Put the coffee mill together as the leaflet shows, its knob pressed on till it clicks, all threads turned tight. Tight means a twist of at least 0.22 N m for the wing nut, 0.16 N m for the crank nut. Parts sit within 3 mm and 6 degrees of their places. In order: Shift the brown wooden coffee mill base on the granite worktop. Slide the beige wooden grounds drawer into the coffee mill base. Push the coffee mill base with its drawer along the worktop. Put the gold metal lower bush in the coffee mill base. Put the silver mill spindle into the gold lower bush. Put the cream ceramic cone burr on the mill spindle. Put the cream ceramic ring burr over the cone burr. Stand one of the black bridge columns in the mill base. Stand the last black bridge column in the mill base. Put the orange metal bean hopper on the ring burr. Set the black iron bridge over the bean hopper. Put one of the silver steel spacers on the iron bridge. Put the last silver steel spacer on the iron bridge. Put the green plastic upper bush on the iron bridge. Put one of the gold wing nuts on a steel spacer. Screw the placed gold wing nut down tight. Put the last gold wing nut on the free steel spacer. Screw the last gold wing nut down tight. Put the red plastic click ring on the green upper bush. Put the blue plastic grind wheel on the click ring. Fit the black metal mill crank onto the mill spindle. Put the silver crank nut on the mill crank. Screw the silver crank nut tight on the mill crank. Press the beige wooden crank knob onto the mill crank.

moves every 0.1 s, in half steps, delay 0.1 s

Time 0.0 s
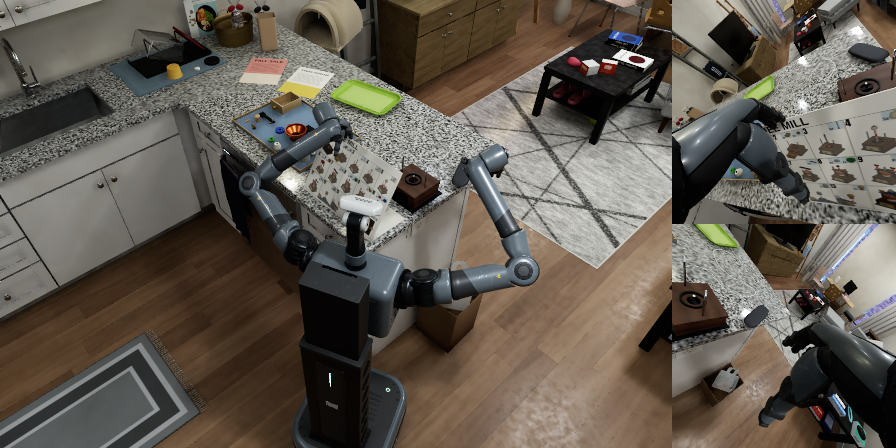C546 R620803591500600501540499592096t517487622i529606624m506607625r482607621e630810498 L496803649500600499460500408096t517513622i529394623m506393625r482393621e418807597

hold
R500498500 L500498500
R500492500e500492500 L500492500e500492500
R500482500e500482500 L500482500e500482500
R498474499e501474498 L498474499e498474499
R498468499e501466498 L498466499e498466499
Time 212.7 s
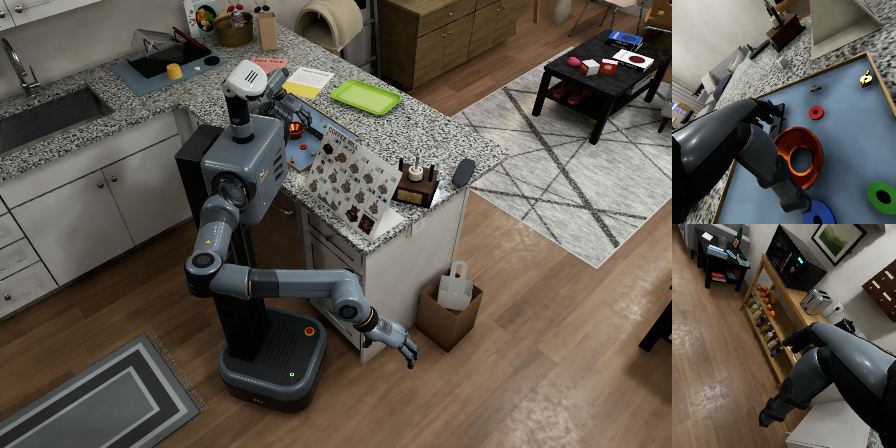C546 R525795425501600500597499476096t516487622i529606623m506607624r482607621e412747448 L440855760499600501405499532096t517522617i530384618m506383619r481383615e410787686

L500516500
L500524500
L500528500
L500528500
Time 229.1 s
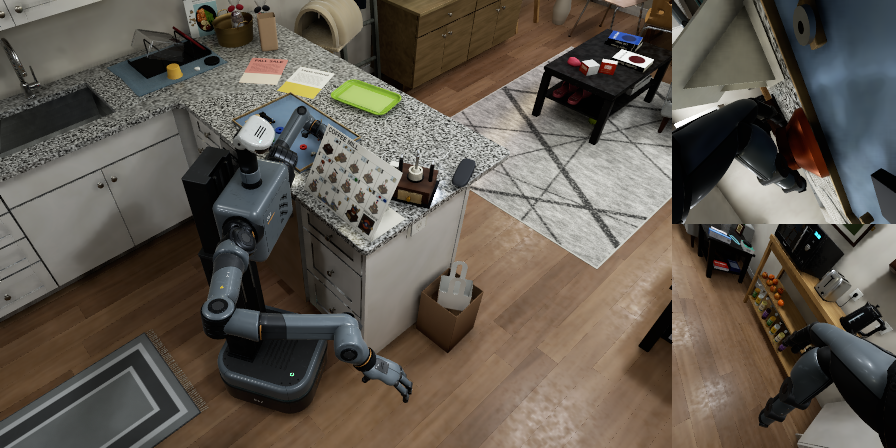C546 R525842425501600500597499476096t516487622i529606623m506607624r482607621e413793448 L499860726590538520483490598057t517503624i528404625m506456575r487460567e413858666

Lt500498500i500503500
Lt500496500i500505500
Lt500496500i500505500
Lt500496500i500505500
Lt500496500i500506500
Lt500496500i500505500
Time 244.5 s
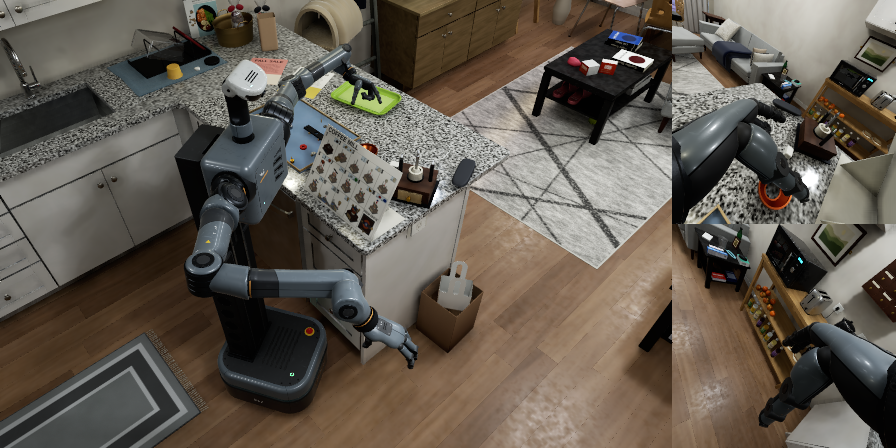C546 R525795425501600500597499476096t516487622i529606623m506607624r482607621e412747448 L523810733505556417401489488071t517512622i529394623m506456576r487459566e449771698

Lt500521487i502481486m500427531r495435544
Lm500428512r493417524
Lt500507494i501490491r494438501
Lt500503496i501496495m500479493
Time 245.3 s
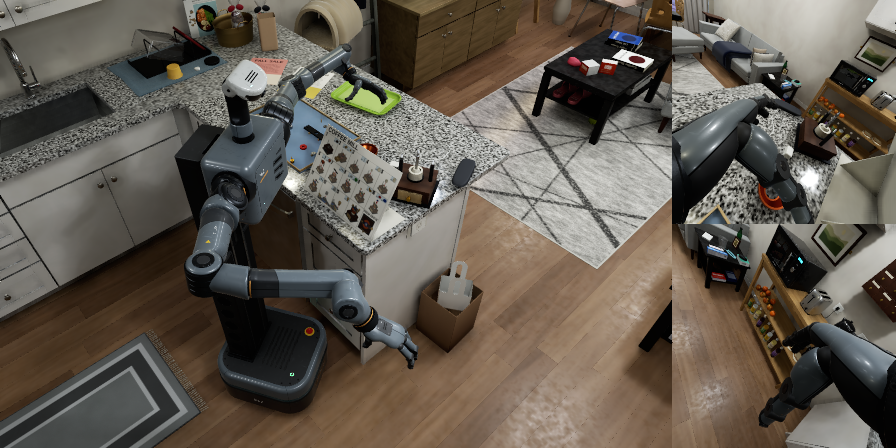C546 R525796425501600500597499476096t516487622i529606623m506607624r482607621e412747448 L523810733505556417401489488096t517536607i532370607m506370608r480371605e449771698

L500506490516512500500t500498502i500503503m500502502r500503502
L503518484526520500500t500494506i499509507m500508507r501509507
L504534480534526499500t500488509i498513510m500512510r501512510
L504550475538530495500i499509506m500511508r501510508
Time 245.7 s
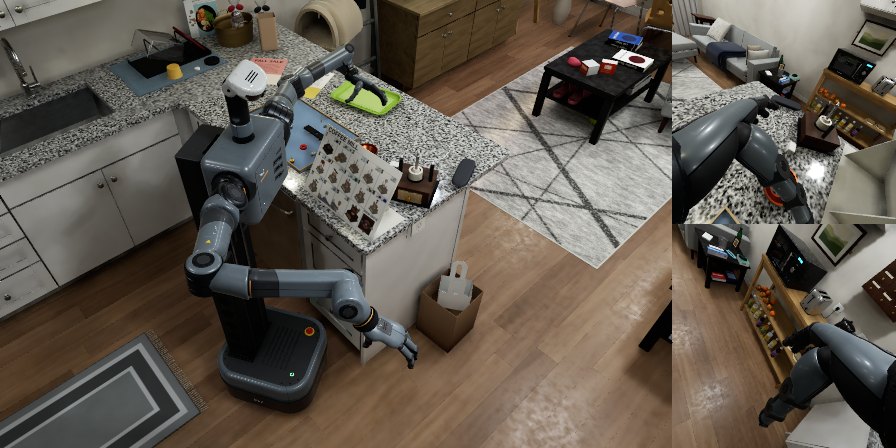C546 R525796425501600500597499476096t516487622i529606623m506607624r482607621e412747448 L523813731497565424401490495096t517534609i531373609m506372610r480373607e447771698

L503562471539532493500t500496504i499505504m500505504r501505504
L501568470540532491500i500502502m500503502r500503502
L501572470541532487500t500501500e466512498
L500576469541532484500t500498500m500501500
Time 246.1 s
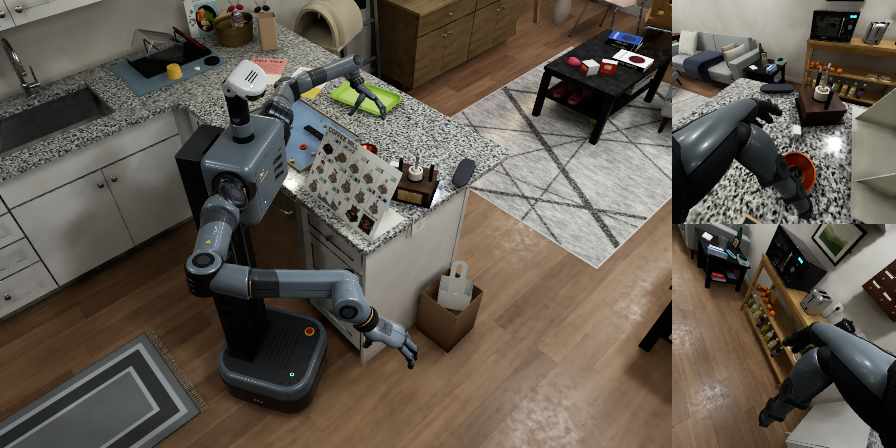C546 R525796425501600500597499476096t516487622i529606623m506607624r482607621e412747448 L523827726485585449402493517096t517525617i530383617m506382618r481382615e443774698

L500576469539532483500t500499499i500501500m500501500
L500574472536530481500m500500501
L499572473534530481500m500500501
L498562477528526481500
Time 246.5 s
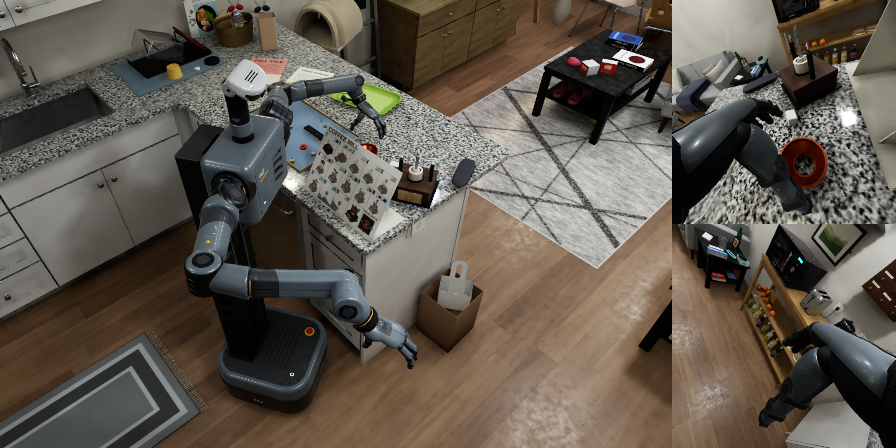C546 R525796425501600500597499476096t516487622i529606623m506607624r482607621e412746448 L523844720488597480408497539096t517523617i530384617m506383619r481383615e435779697

L498548483521520484500m500500499
L498534490514514489500e487510494
L498524496509510492500
L500512497
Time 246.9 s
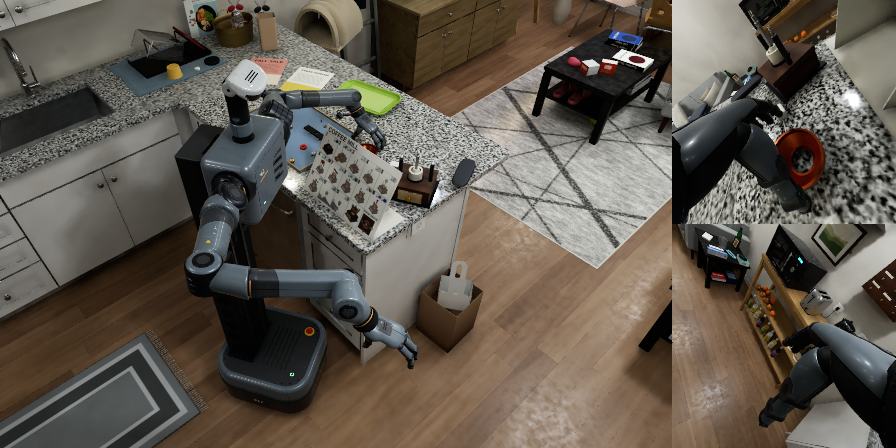C546 R525795425501600500597499476096t516487622i529606623m506607624r482607621e412746448 L523856717498600498416499554096t517522617i530384617m506383619r481383615e430783694

L498504499
L500500500
hold
L500500500
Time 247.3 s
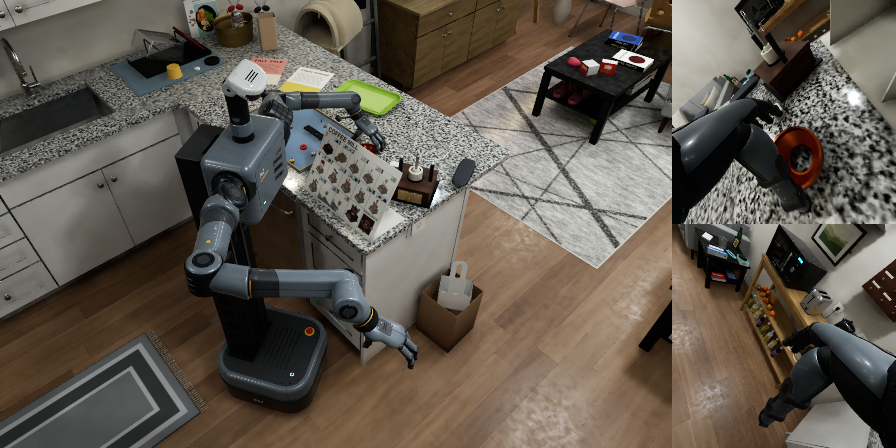C546 R525796425501600500597499476096t516487622i529606623m506607624r482607621e412746448 L523857717500600500417500555096t517522617i530384617m506383618r481383615e430784694

L500508500
L501516498
L501524498
L500528500
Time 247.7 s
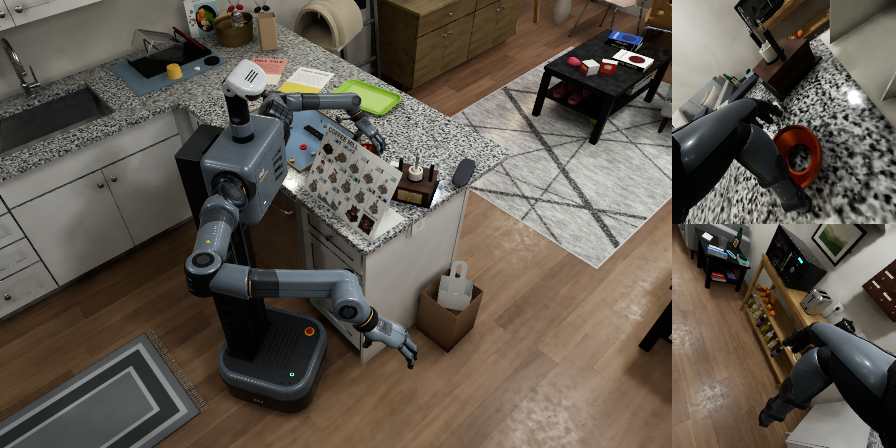C546 R525796425501600500597499476096t516487622i529606623m506607624r482607621e412746448 L523860717500600500417500555096t517522617i530384617m506383618r481383615e431785694

L499528502
L500526500
L500520500
L500510500
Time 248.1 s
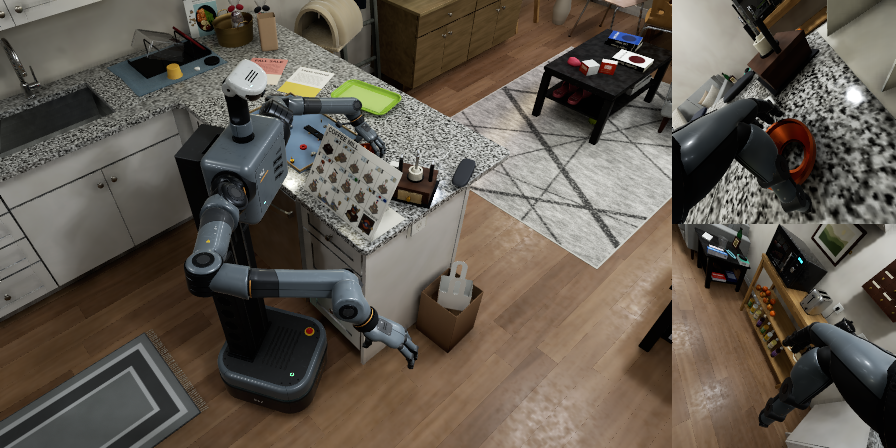C546 R525796425501600500597499476096t516487622i529606623m506607624r482607621e412746448 L523866717499600500417500555096t517522617i530384617m506383618r481383615e432788693

hold
hold
L500500500t500498501i500501501m500501501r500502501
Lt500495503i500503503m500504503r501505503
Li500504503
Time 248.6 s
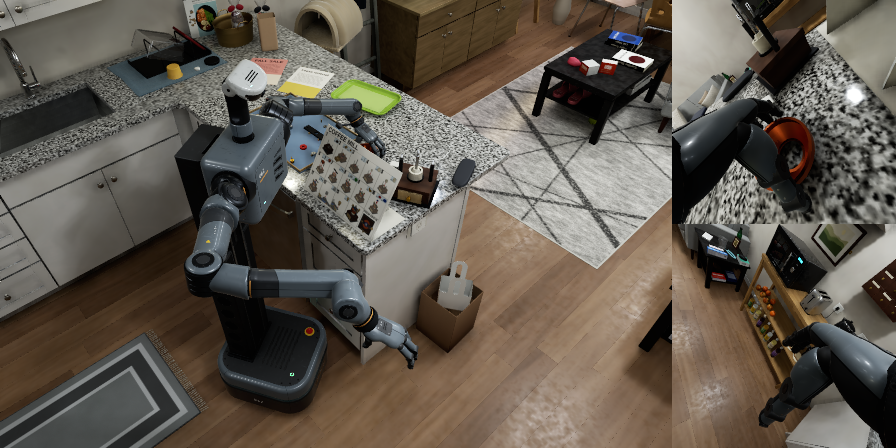C546 R525796425501600500597499476096t516487622i529606623m506607624r482607621e412746448 L523867717500600500417500555096t517521617i530384618m506383619r481384616e433789692

Lt500497501i499506503m500505503r500504503
Lt500501500i499508504m500505503r500504503
Lt500506497m500505503r500505503
Li499505502m500505502r501506502
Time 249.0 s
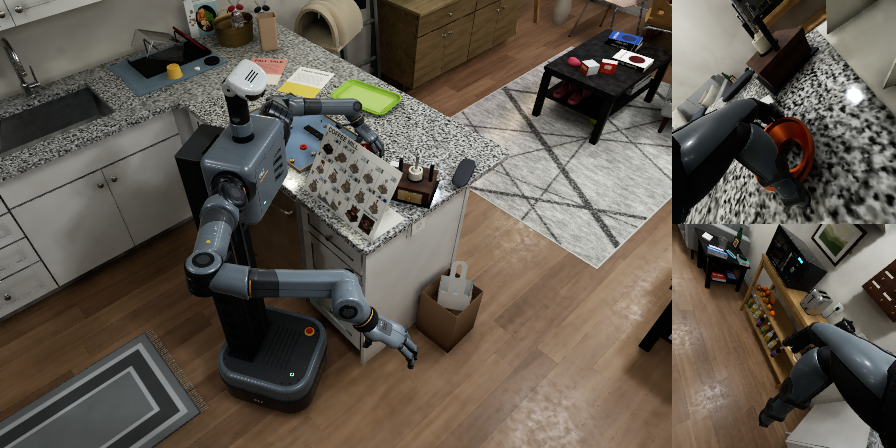C546 R525796425501600500597499476096t516487622i529606623m506607624r482607621e412746448 L523867717500600500417500555096t517519619i529391622m506390623r482390620e433789692

Lt500505498i500504502m500505501r501507501
Lm500505500
Li500498499m500506500r500504500
Lt500501499i500497499m500506500r500504500
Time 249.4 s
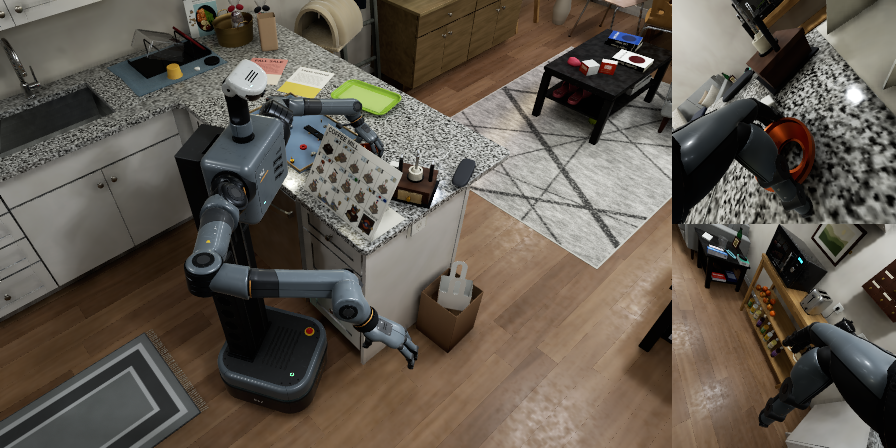C546 R525796425501600500597499476096t516487622i529606623m506607624r482607621e412746448 L523867717500600500417500555096t517525616i529395624m506396624r482397621e433789692

Lt500502499m500506501r500504500
Lm500506501r500504500
Lm500505500r500504500
Lt500501499m500504500r500504500
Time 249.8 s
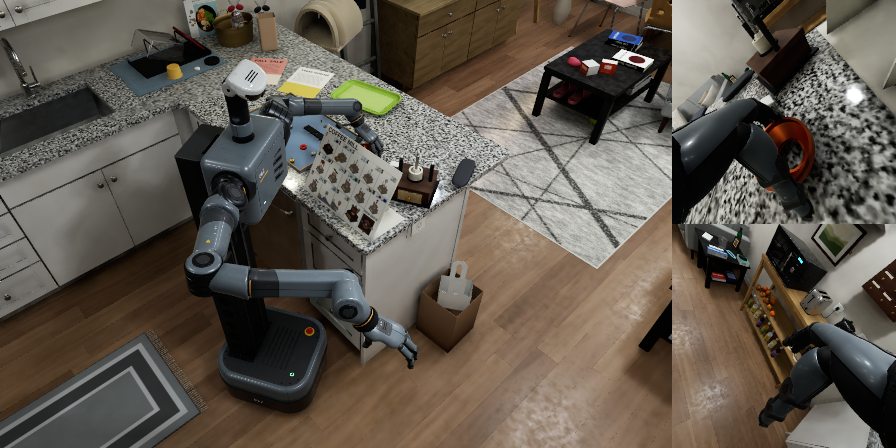C546 R525795425501600500597499476096t516487622i529606623m506607624r482607621e412746448 L523867717500600500417500555096t517527615i529392623m506404625r483402621e433789692

Lt500502499m500504500r500504500
Lt500502499m500505500r500504500
Lt500501500i500503501m500500499r500499500
Lt500495503i500506502m500501500r500498500
Lt500489505i499509503m500502500r500498500
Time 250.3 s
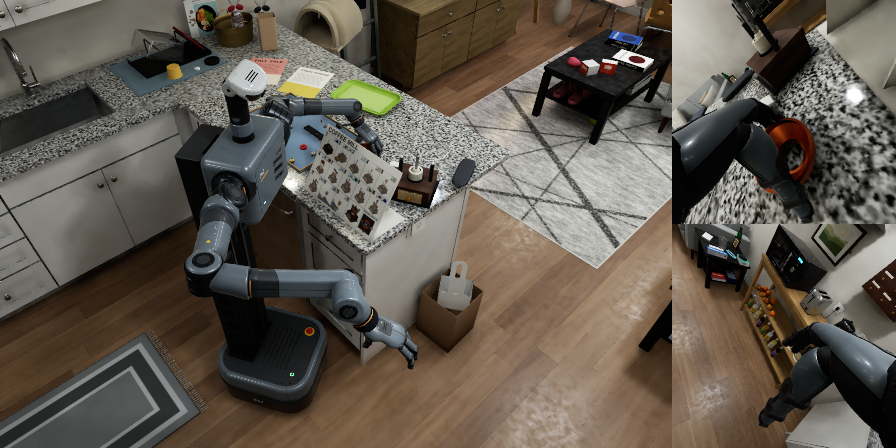C546 R525796425501600500597499476096t516487622i529606623m506607624r482607621e412746448 L523867717500600500417500555096t517526616i529394623m506407624r483406621e433789692

Lt500485506i499511503m500505500
L500498500m500505500r500501500
Lm500505500r500502500
L500500500t500487505i500507502m500506500
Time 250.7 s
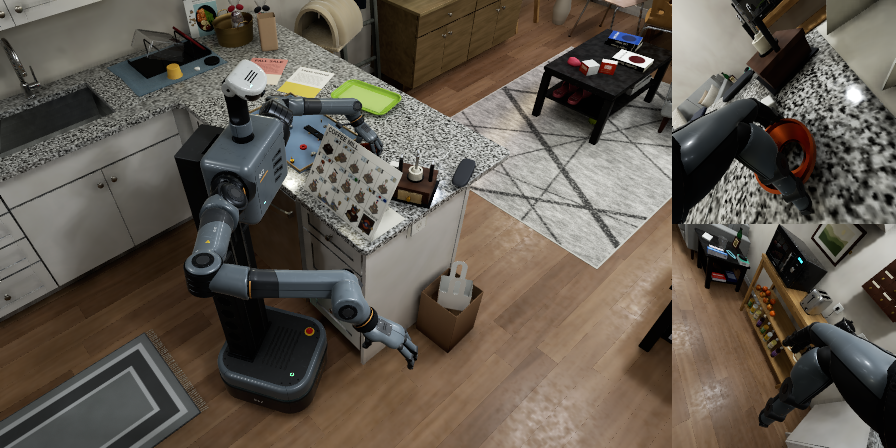C546 R525796425501600500597499476096t516487622i529606623m506607624r482607621e412746448 L523866717499600500417499555096t517522618i528400625m506409625r483406621e433788693

Li500507502
L502498501t500487505
L500496500501500498500
L500494500
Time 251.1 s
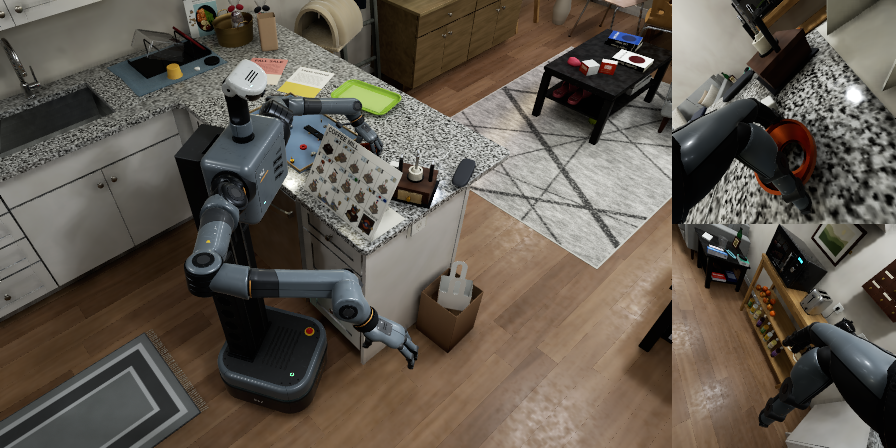C546 R525796425501600500597499476096t516487622i529606623m506607624r482607621e412746448 L523866717499600500417499555096t517521618i529399625m506410625r483407621e433788693

L500494500
hold
Lt500480504i499513500m500512498r501507500
L500498500
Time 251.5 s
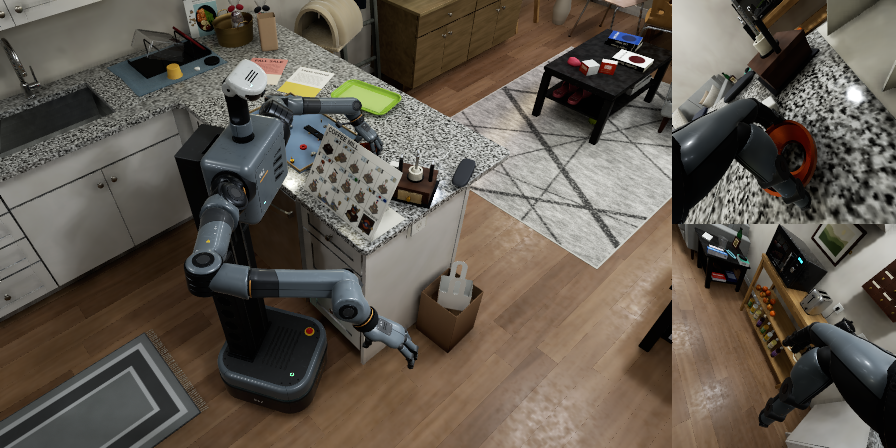C546 R525795425501600500597499476096t516487622i529606623m506607624r482607621e412746448 L523865717500600501417499555096t517519620i528401626m506410625r483407621e432788693

L500498500
Lt499483503i500512501m500517498r500503500
L500502500t499476503i499517502m500520498r500505500
L500506500t499475503i499518502m500520497
L498508499t499474503i499518501m500520497
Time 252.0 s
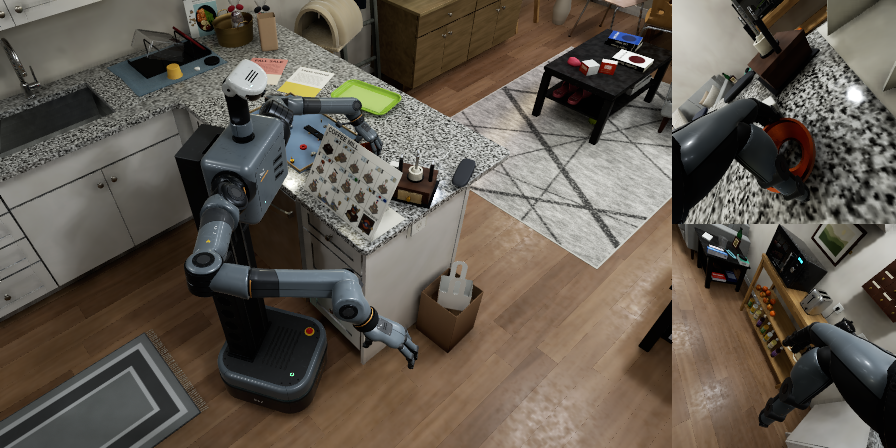C546 R525795425501600500597499476096t516487622i529606623m506607624r482607621e412746448 L523865717500600501417499555089t517513621i528405625m506409625r484413621e432788693

L499512502t499479503i499515501m500516498
L499512502t500492502i500505501m500506500r500501500
Lt500501500i500499500m500499500r500499500
Lt500501500i500498500m500499500r500498500
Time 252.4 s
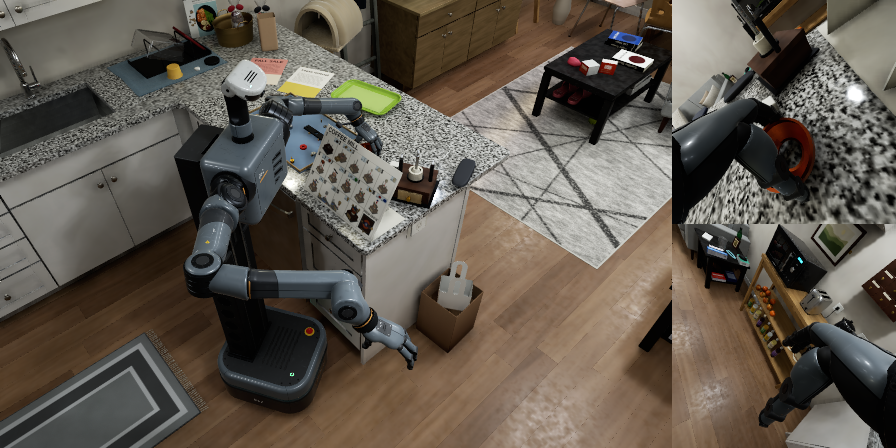C546 R525796425501600500597499476096t516487622i529606623m506607624r482607621e412746448 L523865717500600501417499555090t517514621i528405625m506410625r484413621e433788693

Lt500501500i500499500m500498500r500498500
Lt501500500i500499501m500498500r500498500
Lt501501500i500497501m500494500r499494500
Lt500504498i501492499m500484499r498481499
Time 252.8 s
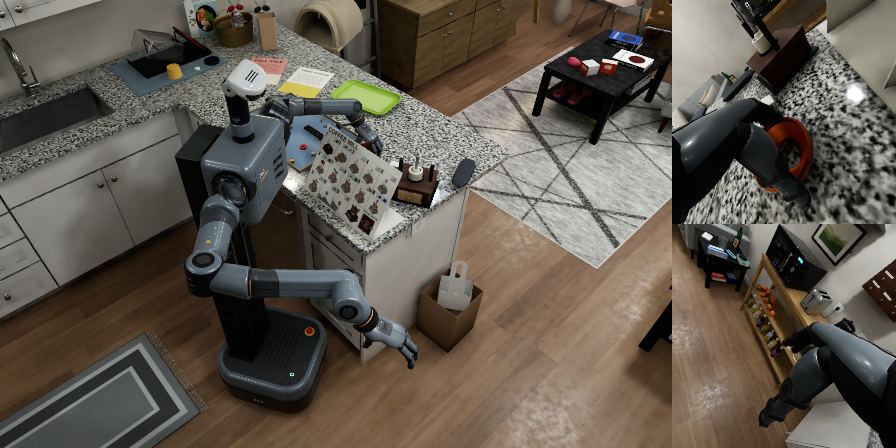C546 R525796425501600500597499476096t516487622i529606623m506607624r482607621e412746448 L523866717500600501417499555096t517518620i528400624m506407625r484411621e433788692

Lt500507495i501487495m500481496r498477496
Lt500512493i501487493m500481493r498483495
Lt500513489i502481488m500488493r499488493
Lt500509493i501488492m500491494r499491494
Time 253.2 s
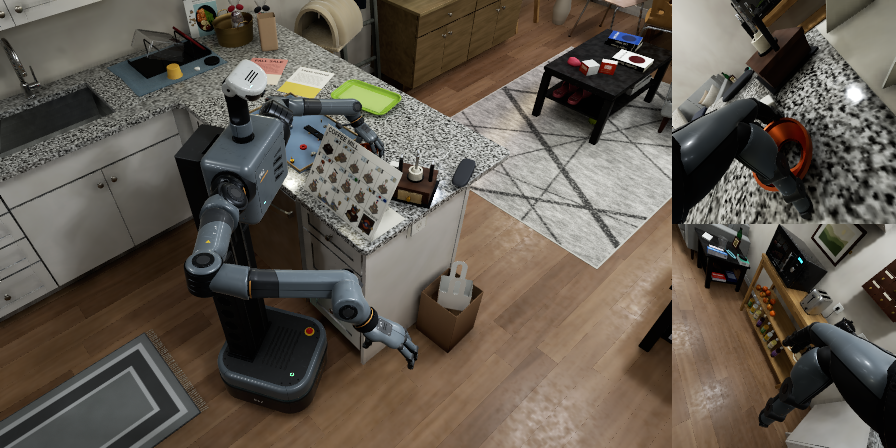C546 R525796425501600500597499476096t516487622i529606623m506607624r482607621e412746448 L523867717500600501417499555096t517526615i530388621m506387621r482388618e432789692

Lt499500500i501492494m500495496r499492495
Lt500495505i500496496
Li500497496r500498499
hold
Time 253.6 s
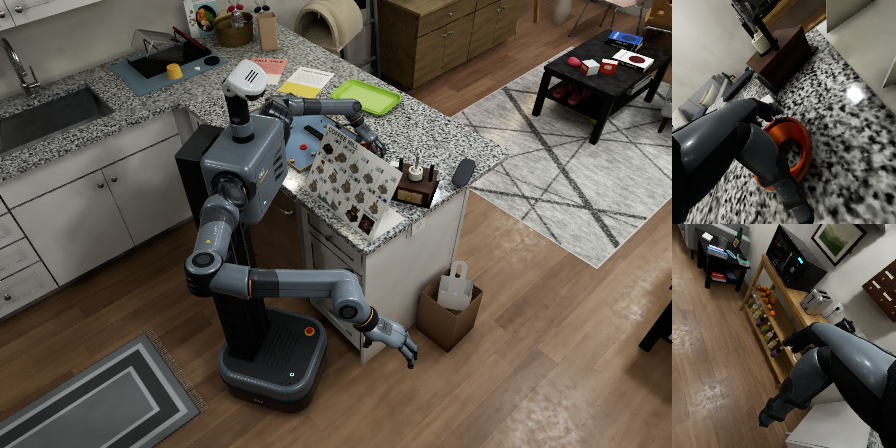C546 R525796425501600500597499476096t516487622i529606623m506607624r482607621e412746448 L523867717500600501417499555096t517532612i531379616m506378615r480378612e432789692

Lt500499501
Li500502500
hold
hold
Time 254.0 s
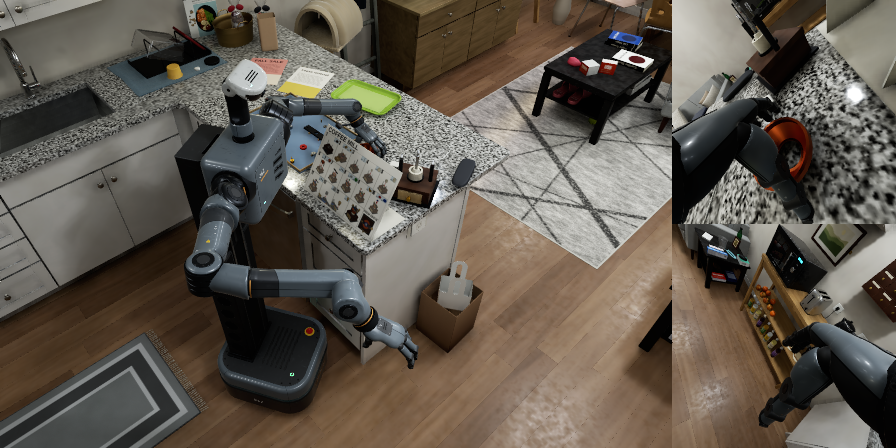C546 R525795425501600500597499476096t516487622i529606623m506607624r482607621e412746448 L523867717500600501417499555096t517529614i531378613m506378615r480378612e432789692

L496500505
L491500508
L490500510
L490498510
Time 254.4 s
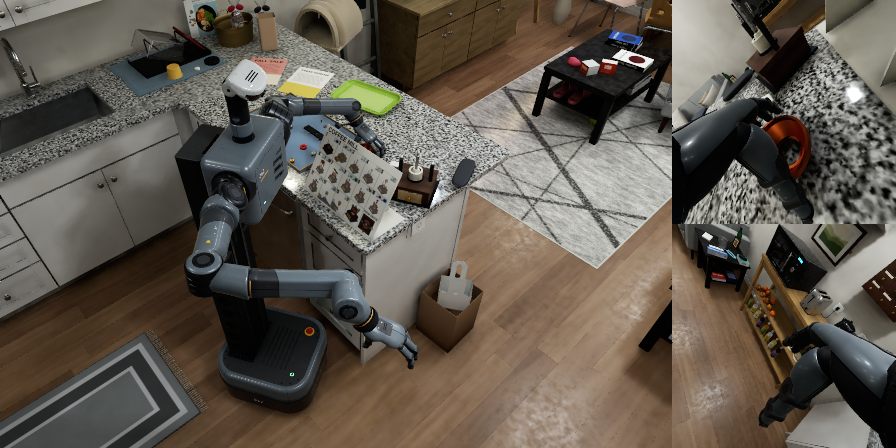C546 R525796425501600500597499476096t516487622i529606623m506607624r482607621e412746448 L522867718500600501417499555096t517529614i531379614m506378615r480378612e432789692

hold
L499500502
Lt500497501i500502502m500502502r500504502
Lt500495502i500504503m500505503r501506504
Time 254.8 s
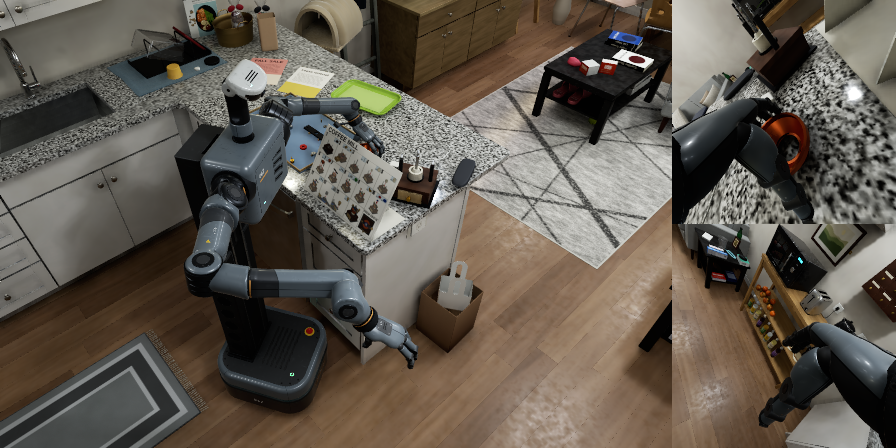C546 R525795425501600500597499476096t516487622i529606623m506607624r482607621e412746448 L521866719500600501417500555096t517529614i531379614m506378615r480378612e431788692

Li499505504m500505504
Li499505503m500505503r500504503
Li499505503m500504503r500505503
Li499506503m500505503r500505503
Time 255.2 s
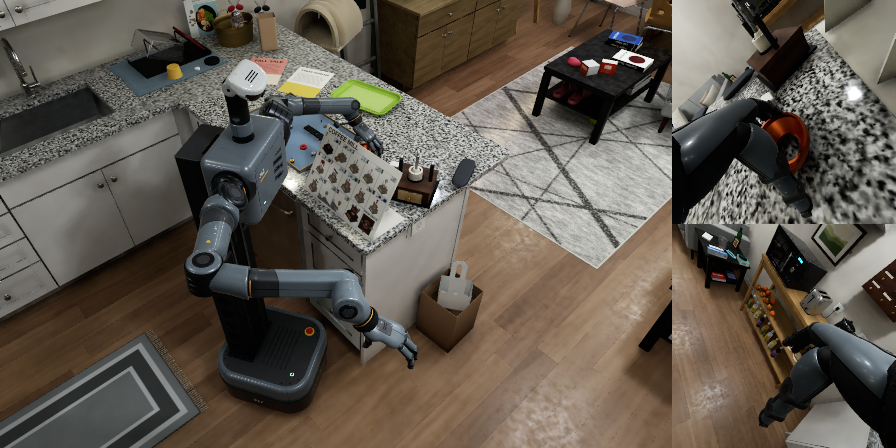C546 R525796425501600500597499476096t516487622i529606623m506607624r482607621e412746448 L521866719500600501417499555096t517524617i530385618m506384619r481384616e432788692

Lt500497500i500499500m500505503r500505503
Lt500496502i500499499m500505503r500504503
Lt500495502i500498499m500505503r500504503
Lt500495503m500505502r501505502
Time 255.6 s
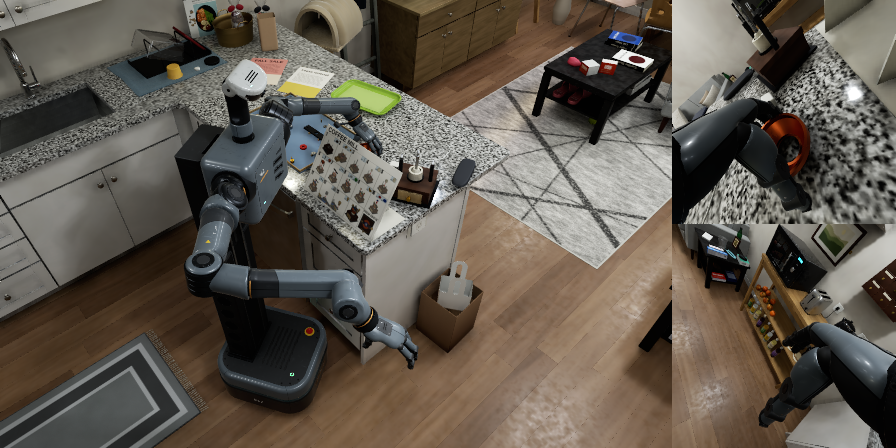C546 R525796425501600500597499476096t516487622i529606623m506607624r482607621e412746448 L521866719500600501417499555096t517521618i530385618m506390623r482390620e432788692

Lt500495503m500501500r501507501
Lt500495503
Lt500495502r500504500
Lt499494502m500499500r500504500
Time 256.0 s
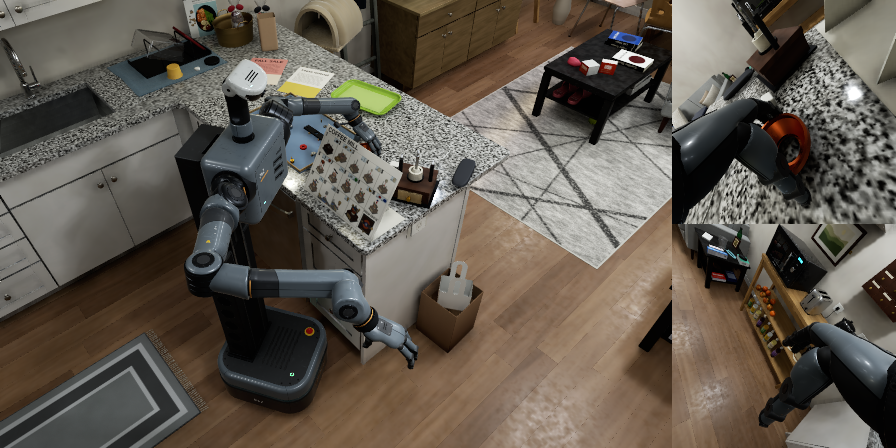C546 R525796425501600500597499476096t516487622i529606623m506607624r482607621e412746448 L521867719500600501417499555096t517515621i530385618m506391624r482397621e432788692

Lt499495502r500504500
Lt500497501r500499500
Lt500501500
Lt500494502i500505503m500503501r500495500
L500500500t500485503i499510504m500506501
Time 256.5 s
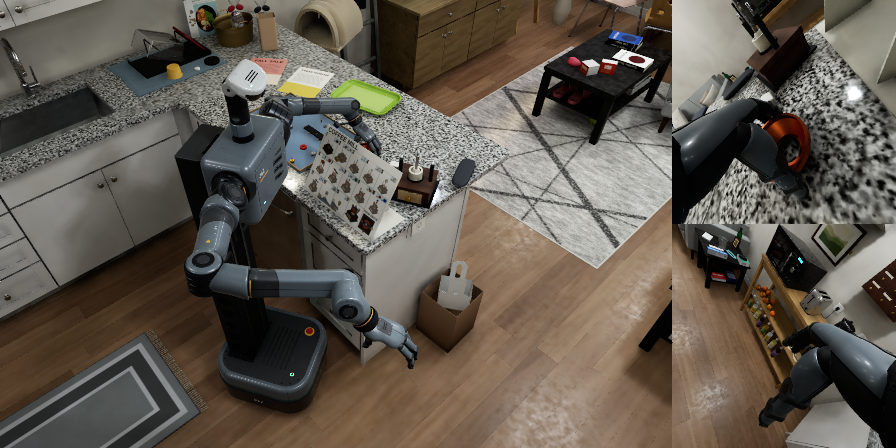C546 R525795425501600500597499476096t516487622i529606623m506607624r482607621e412746448 L521866719500600501417499555096t517511623i530385618m506391624r482398621e432788692

Lt500476504i499513504m500508501r500497500
Lt500479503m500508501r500501500
Lt500479503i499514505m500512501r500503501
Li499514505m500513501
L500500500i499514505r500502500
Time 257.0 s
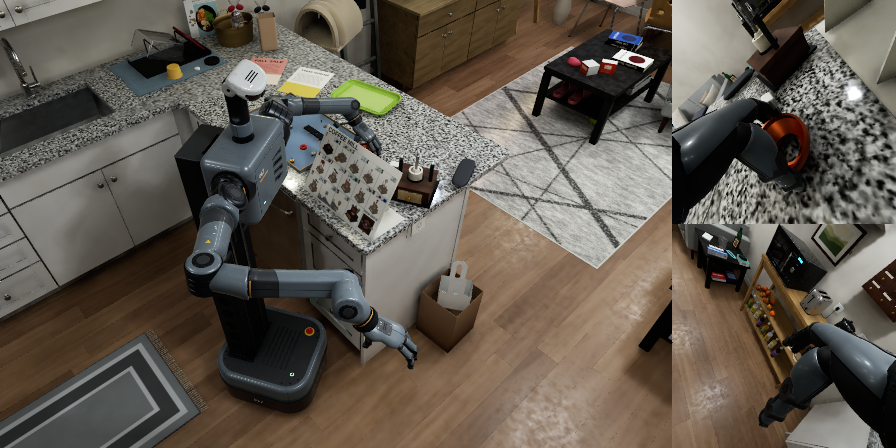C546 R525796425501600500597499476096t516487622i529606623m506607624r482607621e412746448 L521866719500600501417499555096t516505624i530389620m506393624r482397622e432788692

L500498500t501478503i499514505m500511502r500501500
hold
L499498502i499513504m500510501r500502500
L499498502
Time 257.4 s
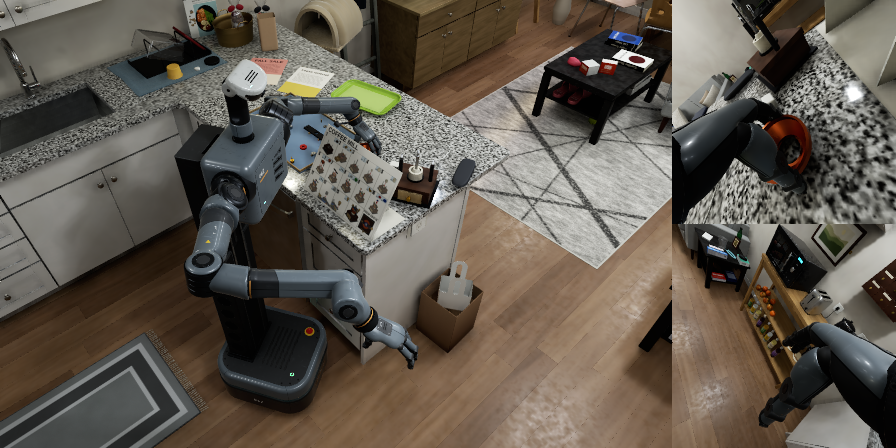C546 R525796425501600500597499476096t516487622i529606623m506607624r482607621e412746448 L521866719500600501417499555096t516506624i529391621m506395625r482398622e431788692

hold
L502494501
L500492500i500510503r500502500
L501490498
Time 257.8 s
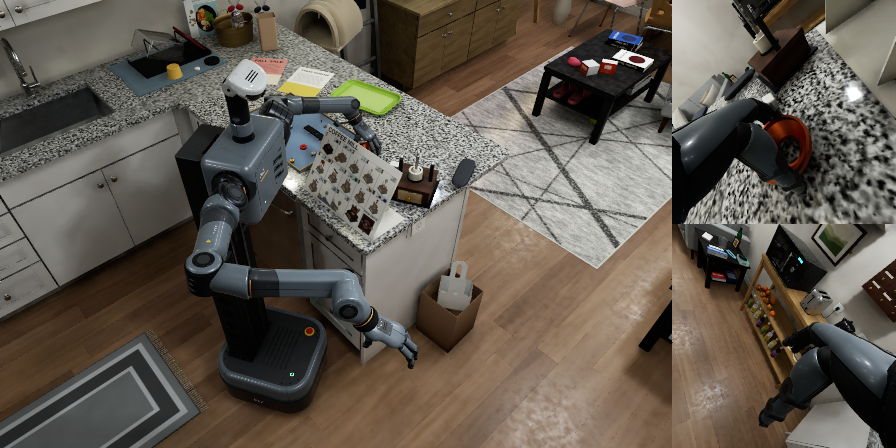C546 R525795425501600500597499476096t516487622i529606623m506607624r482607621e412746448 L521865719500600501417499555096t516506624i529392622m506395625r483399622e431788693

L500490497
L500492500
L500494500
hold
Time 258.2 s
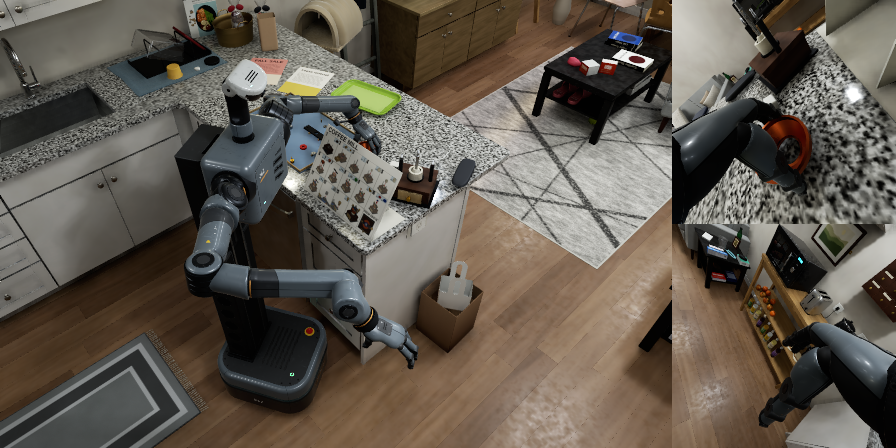C546 R525796425501600500597499476096t516487622i529606623m506607624r482607621e412746448 L521864719500600501417499555096t516506624i529392622m506396625r483400621e431787693

Li500509503r500501500
hold
L500490500
L500482500e495484506
L498480499
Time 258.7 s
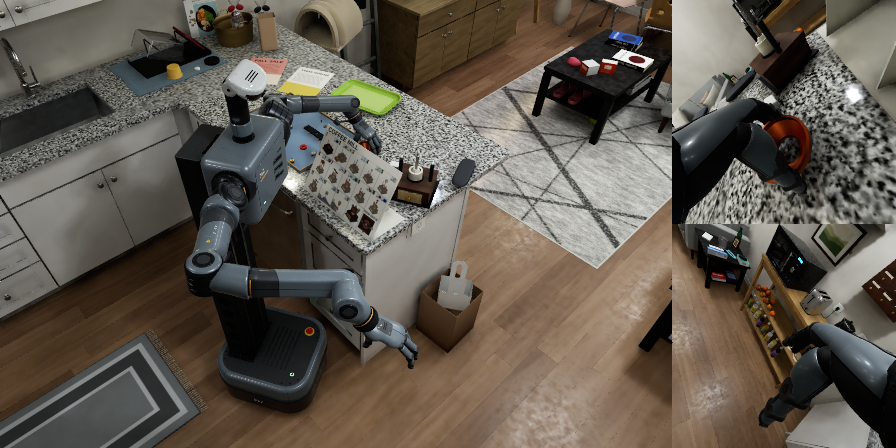C546 R525796425501600500597499476096t516487622i529606623m506607624r482607621e412746448 L521863719500600501417499555096t516506624i529391621m506395624r483400621e430787693

L498480499t502478503i500509503
L500480500i500509503
L500482500i500509503
L500488500t501478503i500509503
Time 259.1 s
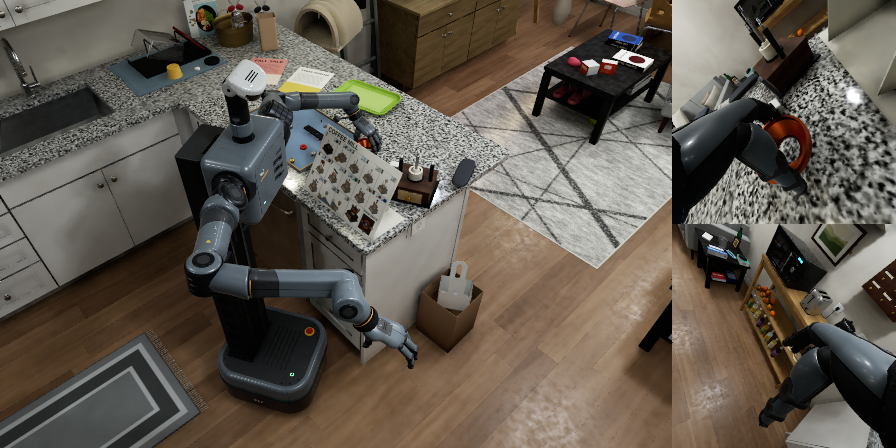C546 R525795425501600500597499476096t516487622i529606623m506607624r482607621e412746448 L521859719500600501417499555096t517505624i529391621m506395624r483400621e429784694

Li500509503
Li501509503
Li501509503
L500496500i501509503r499501501
L501482498i501509503m499510501r499501501
L502466494500502500500i501509503r500503501
